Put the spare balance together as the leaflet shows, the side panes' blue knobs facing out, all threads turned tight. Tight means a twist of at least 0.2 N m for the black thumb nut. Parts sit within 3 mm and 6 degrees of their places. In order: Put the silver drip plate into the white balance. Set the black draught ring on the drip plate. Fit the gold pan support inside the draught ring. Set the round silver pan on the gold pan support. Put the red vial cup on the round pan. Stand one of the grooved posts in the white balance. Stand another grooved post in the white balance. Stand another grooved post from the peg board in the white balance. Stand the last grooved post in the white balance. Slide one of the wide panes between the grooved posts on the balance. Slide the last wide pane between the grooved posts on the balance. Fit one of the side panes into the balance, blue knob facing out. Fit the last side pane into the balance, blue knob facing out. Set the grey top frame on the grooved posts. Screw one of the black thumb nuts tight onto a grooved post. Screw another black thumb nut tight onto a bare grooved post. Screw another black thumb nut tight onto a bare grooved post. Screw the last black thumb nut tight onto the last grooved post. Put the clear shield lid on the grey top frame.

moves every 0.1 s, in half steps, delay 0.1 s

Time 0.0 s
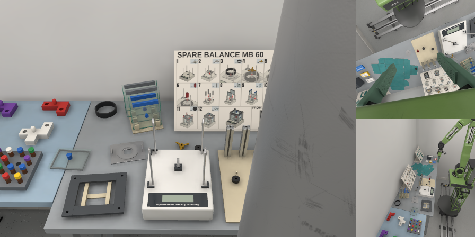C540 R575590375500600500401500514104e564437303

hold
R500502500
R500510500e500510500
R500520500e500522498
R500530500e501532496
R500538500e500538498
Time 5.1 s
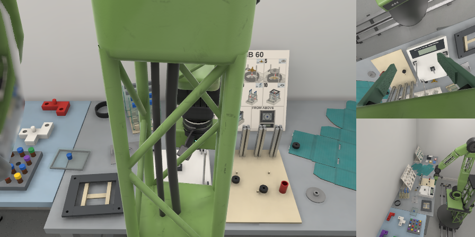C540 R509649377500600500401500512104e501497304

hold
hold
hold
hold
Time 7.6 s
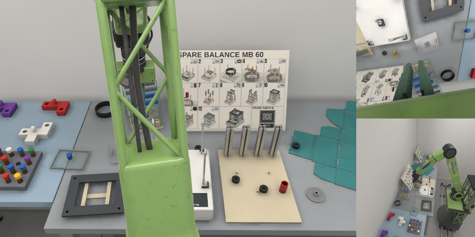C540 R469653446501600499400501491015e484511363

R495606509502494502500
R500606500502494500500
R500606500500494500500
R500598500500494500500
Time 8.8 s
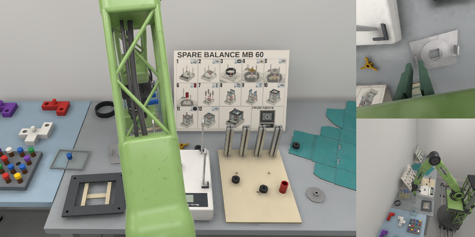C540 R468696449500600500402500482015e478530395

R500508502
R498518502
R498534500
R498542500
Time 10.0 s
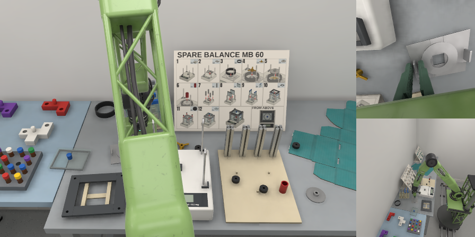C540 R467705449500600500402500482006e476536403

hold
hold
hold
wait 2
R500488500
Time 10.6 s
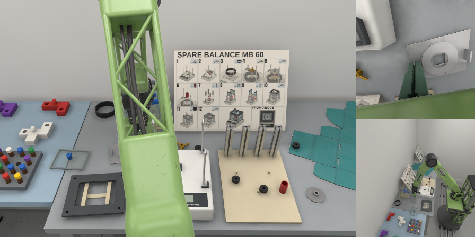C540 R467705449500600500402500482003e476536403

R500472500
R500450500500502500500
R500434500
R500414500500504500500
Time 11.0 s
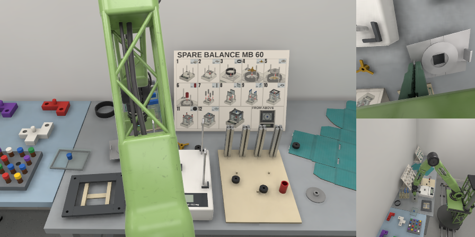C540 R467698449500600500402500482003e477533398

R500400500500506500500
R500392500500506502500
R500392500500506502500
R503394496500506500500
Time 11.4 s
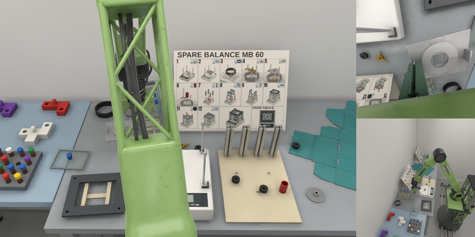C540 R467677449500600500401500486003e480522383

R507394495500506500500
R520398485498506500500
R536406475500506500500
R552424459500508500500
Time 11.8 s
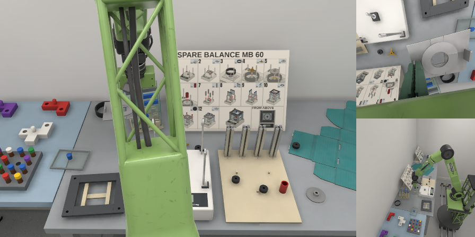C540 R470654447500600500400500490003e484513366

R566440447500508500500
R575460440498506500500
R580472437498506500500
R582482435500506500500
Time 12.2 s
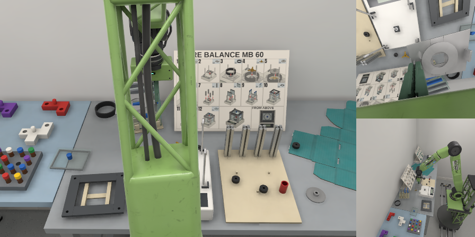C540 R487642434500600500400500496003e493504346

R584486435500506500500
R584498435500506500500
R580516437498508500500
R569544443
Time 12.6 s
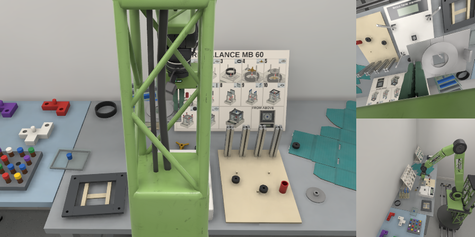C540 R504642420500600500400500501003e499501335

R555570457
R534592476500502500500
R516602488
R505606495
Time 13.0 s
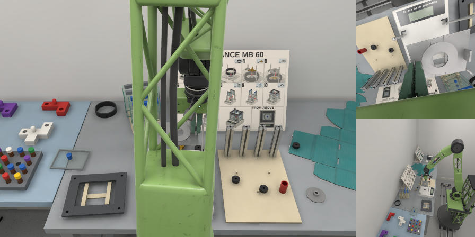C540 R513660414500600500400500503003e504504345

R502604498
R500596500
R500586500
R498560500
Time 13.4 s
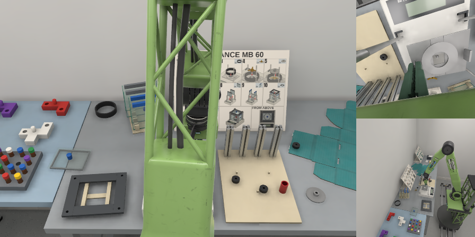C540 R513681414500600500400500503003e507513366

R500536500
R500514498
R500504500
hold
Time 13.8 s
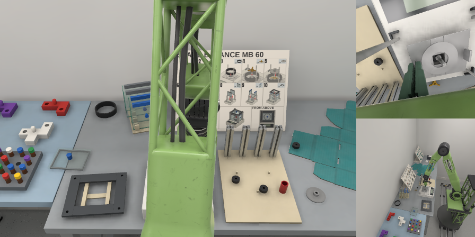C540 R513686414500600500400500503003e507515372

hold
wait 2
R500502500
R498506500500498502500
R498508500
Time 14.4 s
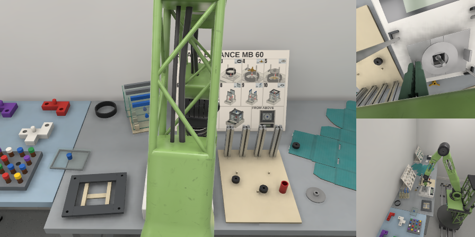C540 R513687414500600500400500502003e507516373

R498508500
R500510500
R500510500
R500510500
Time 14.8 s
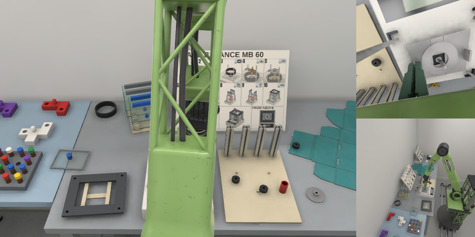C540 R512688414499600500400499502003e508517374

R498508500
R500506502
R500502500
R500500500
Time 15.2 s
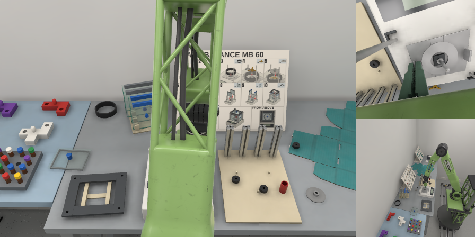C540 R512690414499600500400499502003e508518376

hold
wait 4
R500500500500500500510
R500500500502500500507
hold
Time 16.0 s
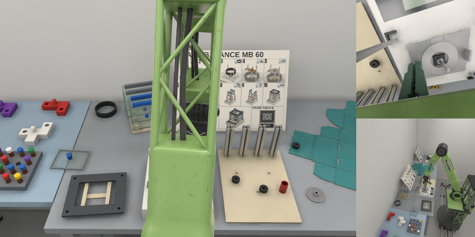C540 R512690414499600501400499502012e508518376

R502500500500500500500
hold
R500500500
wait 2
R500486500
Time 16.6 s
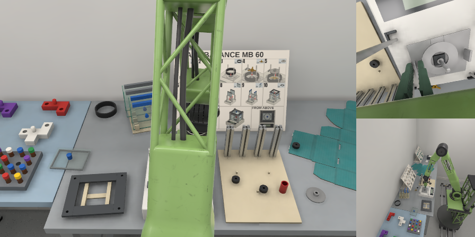C540 R513690414499600501400499502013e508518376

R500468500
R500440498
R500416500
R500396498
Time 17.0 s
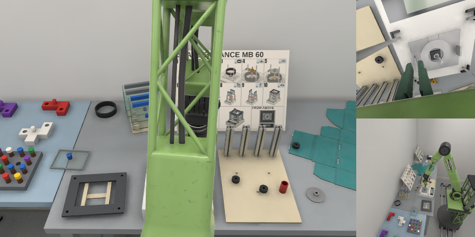C540 R513681414499600501400499502013e507514369

R500390500
R500388500
R497386504500500500540
R488390514500500500540
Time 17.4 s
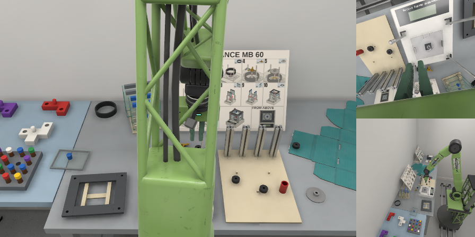C540 R513657414499600501400499502013e504504345

R473402531498500500540
R452430552498500500540
R435460572500500500540
R424492582500500500540
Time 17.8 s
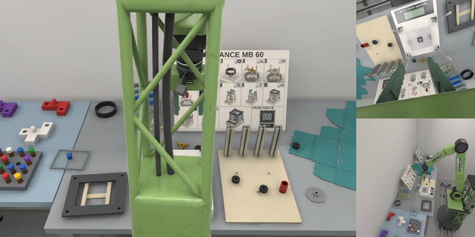C540 R505639421499600500400499502061e500501333

R421514584500500500533
R423524586
R423526584
R423526584
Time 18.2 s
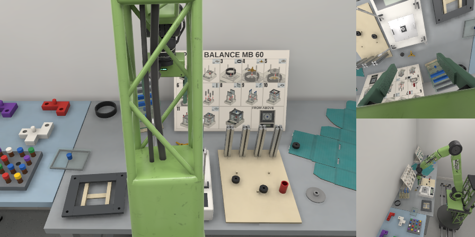C540 R489641439500600500400500502102e495505347

R423528584
R424526582
R424526582
R424524582
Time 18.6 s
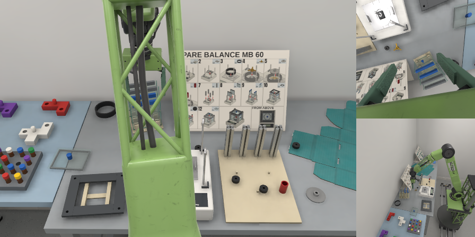C540 R470647459500600500400500502102e485514368

R423526584
R423526584
R424526582
R426524582
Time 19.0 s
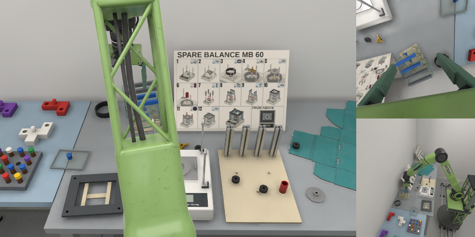C540 R456652474500600500400500502102e478521380

R426524582
R426528582
R426534580
R431548575
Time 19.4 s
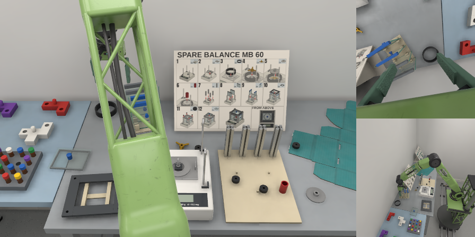C540 R438658494500600500400500502102e466535399

R438564568
R452584552
R469598536
R483600520
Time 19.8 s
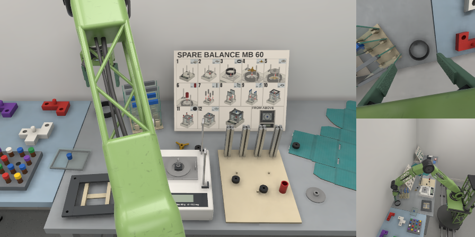C540 R427675505500600500400500502102e457550412

R493594509
R498570502
R500544500
R500518500
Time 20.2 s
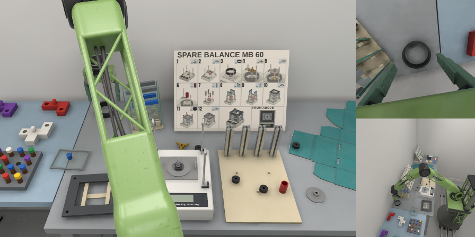C540 R426690506500600500400500502102e455556418

hold
hold
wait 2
R500504500
R500512500
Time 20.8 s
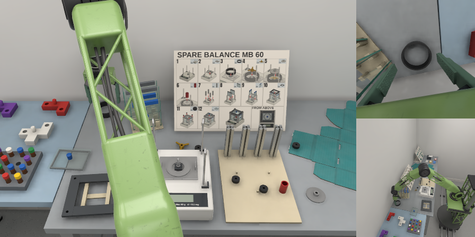C540 R426691506500600501400500502102e455557419

R498526500
R496534499
R496538501
R498536500
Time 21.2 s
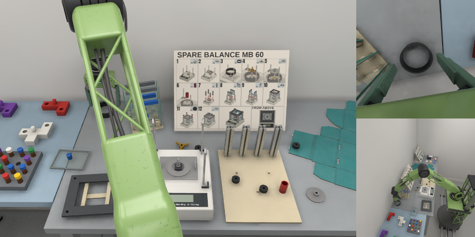C540 R425696506500600500400500502102e454560421

R500530500
R500518500
R500508500
hold
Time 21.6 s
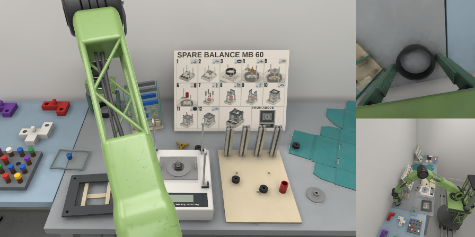C540 R425702506500600500400500502102e453563423

R500500500500498500476
hold
hold
hold
